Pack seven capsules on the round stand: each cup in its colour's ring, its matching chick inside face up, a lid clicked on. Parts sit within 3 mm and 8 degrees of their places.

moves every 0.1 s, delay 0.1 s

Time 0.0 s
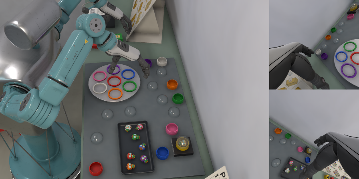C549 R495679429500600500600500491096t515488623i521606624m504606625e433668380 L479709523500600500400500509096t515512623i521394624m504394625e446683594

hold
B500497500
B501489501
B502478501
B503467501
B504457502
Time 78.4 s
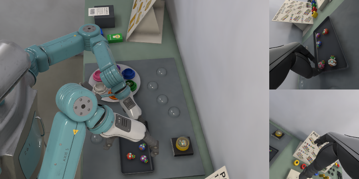C549 R498666348500600500600500494096t515488623i521606624m504606625e447668304 L503747425525595517444500583008t515470624i515436625m507457575e454705505

hold
hold
hold
L499507501
L498514502500501500500
L499516502500502500500
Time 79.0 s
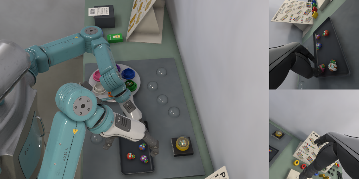C549 R498666348500600500600500494096t515488623i521606624m504606625e447668304 L503748423525595517444500583008t515470624i515436625m507457575e455706504

L499514501500503500500
L500508500
L500503500
hold
Lt500498500i500502500
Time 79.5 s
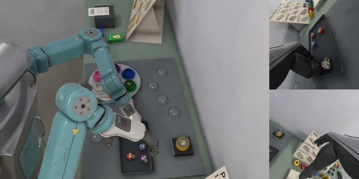C549 R498666348500600500600500494096t515488623i521606624m504606625e447668304 L503754423525595516446500584008t515470624i515436625m507457575e454709504

L500500500t500495500i500504500
Li500505500
Lt500501500i500501500
Lt500499499i500503499m500500498
Lt500498499m500500497
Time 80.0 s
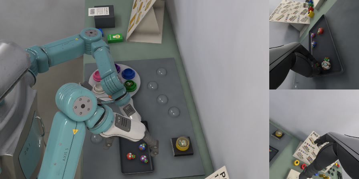C549 R498666348500600500600500494096t515488623i521606624m504606625e447668304 L503754423525595516446500584005t515468625i515438626m507457575e454709504

L500501500t501495499
Lm500500498
Lt500496500m500500498
L500499500i500503499
L500494500
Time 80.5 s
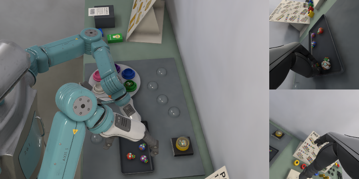C549 R498666348500600500600500494096t515488623i521606624m504606625e447668304 L503754423525595516446500584005t515468624i515439625m507457571e454709504

L500488500
L500481500
L500476501
L498477505500500501500
L494483512499499503500e493488509
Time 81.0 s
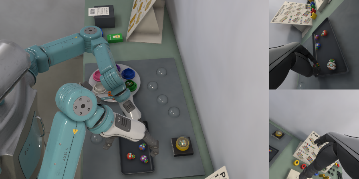C549 R498666348500600500600500494096t515488623i521606624m504606625e447668304 L503748423525595516446500584005t515468625i515439625m507457571e454705504

L487491523497498505500e483492519
L481496533496497506500e472497529
L476500542494497508500e461499535
L473500547494497510500
L472500550493496510500
